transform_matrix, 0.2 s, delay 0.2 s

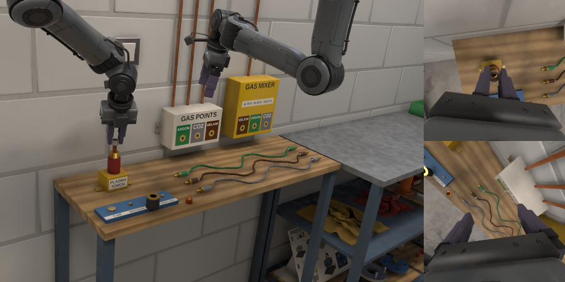R 426 -212 298, 18 6 -98, 87 -47 13, 94. L 457 83 157, 34 -10 -94, -31 -95 -1, 21. Base. Camera -637 682 636, 70 -62 -35, -63 -77 11
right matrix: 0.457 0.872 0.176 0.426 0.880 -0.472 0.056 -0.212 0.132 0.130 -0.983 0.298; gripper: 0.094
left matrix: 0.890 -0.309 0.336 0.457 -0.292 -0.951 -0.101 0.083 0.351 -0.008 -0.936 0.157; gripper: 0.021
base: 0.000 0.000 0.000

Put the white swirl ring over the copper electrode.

right matrix: 0.457 0.872 0.177 0.426 0.880 -0.472 0.056 -0.212 0.132 0.130 -0.983 0.298
left matrix: 0.820 -0.481 0.310 0.458 -0.452 -0.877 -0.166 0.084 0.352 -0.004 -0.936 0.151; gripper: 0.012
